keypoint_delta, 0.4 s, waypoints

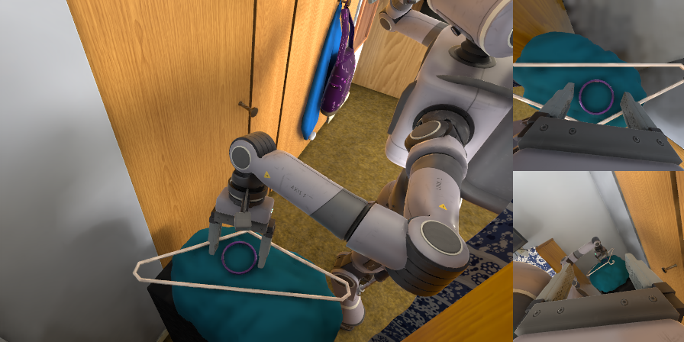R 330 271 803, -69 7 -72, -66 35 66, 94. L -4 570 300, -9 92 -37, -96 1 26, 86. Camera 1642, 4 74 67, 100 -5 0

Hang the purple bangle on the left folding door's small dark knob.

R500500500 L499518500501500501501501501
